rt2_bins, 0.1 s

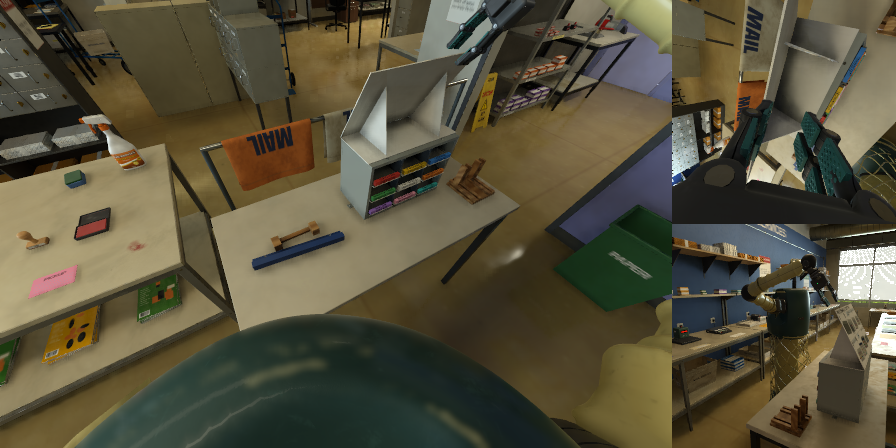R 916 -225 576, 31 45 -84, -68 -51 -53, 40. Base. Head 8 51. Camera 126 10 766, 62 8 -78, 14 -99 0

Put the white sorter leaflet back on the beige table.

0 129 134 136 128 129 130 164 128 128 128 128 128
